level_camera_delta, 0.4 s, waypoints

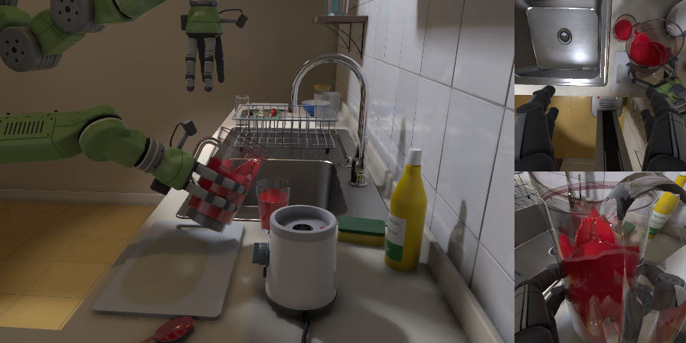R -67 301 760, 76 55 35, 46 -8 -88, 89, tips 18 -52 147, 18 53 147, -18 52 147, -18 -50 147. L -109 105 912, 0 100 0, -9 0 -100, 126, tips 18 74 147, 18 -74 147, -18 -74 147, -18 74 147. Camera 419, 0 33 95, 100 0 0

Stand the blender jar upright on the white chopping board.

R479493486517500477486t500527497i500458493m500459493r500539493 L499500500500500500500
